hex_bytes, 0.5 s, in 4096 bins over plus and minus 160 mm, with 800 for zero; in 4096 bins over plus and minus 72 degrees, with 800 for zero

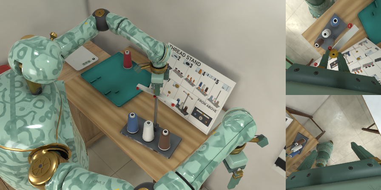R 238 810 460, 0 100 0, 29 0 -96, 110. L 65 940 908, 1 100 0, 11 0 99, 26. Base. Camera 1236, 0 73 68, 100 0 0

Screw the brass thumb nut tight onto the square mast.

80080080080080080000080480480180B800E3ED0B800800800
